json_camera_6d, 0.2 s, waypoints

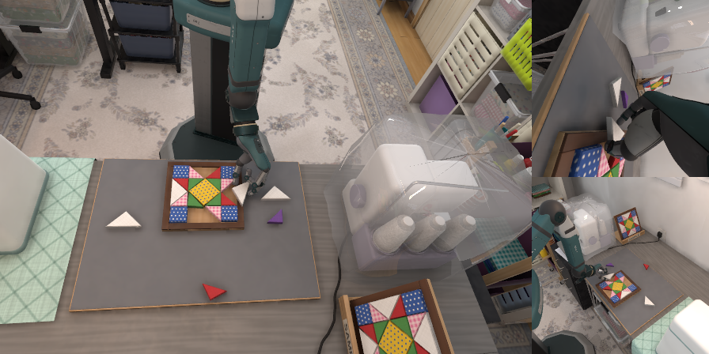R -59 25 864, -46 82 35, 81 55 -22, 20, tips 15 22 124, 15 72 125, 7 43 71. Base. Camera 782, 14 -54 -83
{"arm": {"position": [-0.059, 0.025, 0.864], "rotation": [0.367, -0.180, 0.912, 0.807, 0.550, -0.216], "gripper": 0.020, "thumb": [0.015, 0.022, 0.124], "index": [0.015, 0.072, 0.125], "middle": [0.007, 0.043, 0.071]}, "base": [0.000, 0.000, 0.000]}

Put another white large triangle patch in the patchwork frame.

{"arm": {"position": [-0.059, 0.024, 0.864], "rotation": [0.367, -0.180, 0.913, 0.807, 0.550, -0.216], "gripper": 0.021, "thumb": [0.016, 0.022, 0.124], "index": [0.015, 0.072, 0.125], "middle": [0.007, 0.043, 0.074]}, "base": [0.000, 0.000, 0.000]}
